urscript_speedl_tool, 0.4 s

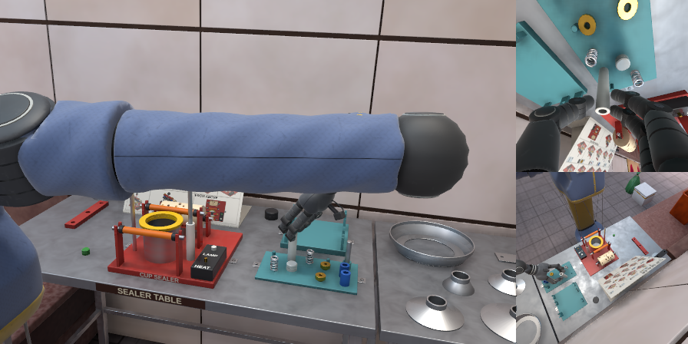R 126 550 1141, -37 86 34, -68 0 -73, 26, tips 0 -25 176, 15 24 178, -15 24 178. Base. Camera 659, 1 32 95, 100 -4 0

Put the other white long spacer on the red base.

speedl(in_tool([0.000, 0.000, -0.001, 0.00, 0.00, 0.00]), a=5)
rq_move(236)
set_thumb([0.000, 0.010, 0.000])
set_index([0.000, -0.012, 0.000])
set_middle([0.000, -0.012, 0.000])
set_base([0.000, 0.000, 0.000])
